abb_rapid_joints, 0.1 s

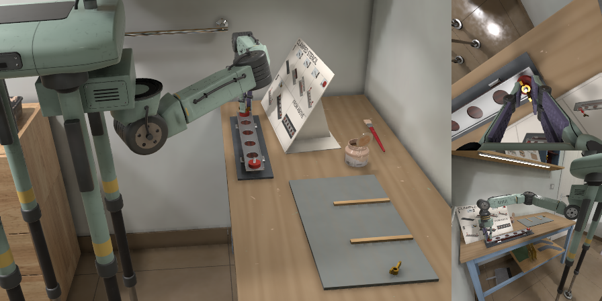R joints -21 101 -100 70 104 -85 128, 576 521 62, 0 0 -100, 61 80 0, 17. Torso joints 613. Base. Camera 306 -1112 809, 10 87 -49, 99 -14 -4
MoveAbsJ [-21.5,101.2,-100.0,70.4,103.8,-84.7,127.6], vmax, fine, tool0;
g_MoveTo 17.0;
Set_torso [612.8];
Set_base [0.0,0.0,0.0];

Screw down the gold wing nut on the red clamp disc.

MoveAbsJ [-20.9,101.3,-100.0,71.4,103.9,-84.4,129.4], vmax, fine, tool0;
g_MoveTo 7.0;
Set_base [0.0,-0.1,0.0];
